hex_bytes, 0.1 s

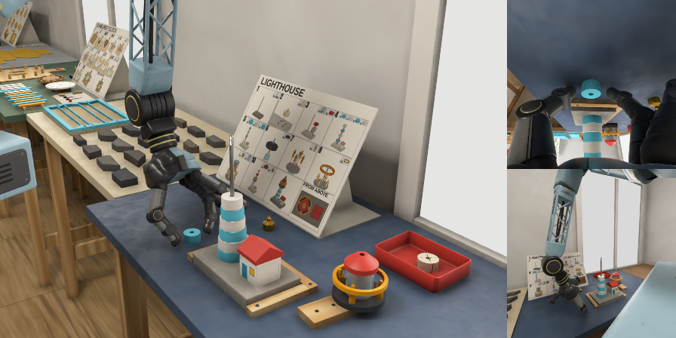R -132 550 1043, 31 88 -36, 79 -4 61, 54, tips 0 -40 176, 30 124 157, 0 37 178, -30 125 157. Camera 576, 0 37 93, 100 0 0

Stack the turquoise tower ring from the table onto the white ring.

800800800800800800B7680081A8008008008008007E6800800800800
